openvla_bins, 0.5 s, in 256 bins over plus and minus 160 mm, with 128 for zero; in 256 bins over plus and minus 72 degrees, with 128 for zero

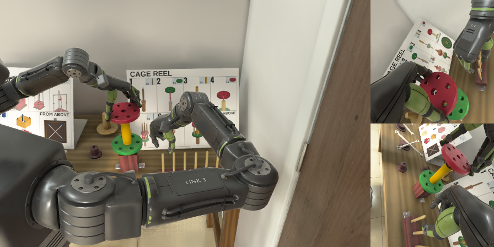R -71 73 1034, -1 80 60, -80 -37 47, 23, tips 15 19 125, 15 70 126, 6 44 74, -10 40 66, -21 39 60. L -194 -41 1038, 6 82 57, -75 42 -51, 96, tips 15 12 123, 21 -103 125, 4 -101 126, -13 -95 122, -28 -96 107. Base. Camera 836, 1 -80 -60

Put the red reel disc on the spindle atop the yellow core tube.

128 128 128 128 128 128 17 128 137 127 129 123 127 128 128 128 128 128 128 128 128 128 128 143 139 128 128 128 223 128 128 128 128 128 128 128 128 128 128 128 128 128 128 128 128 128 128
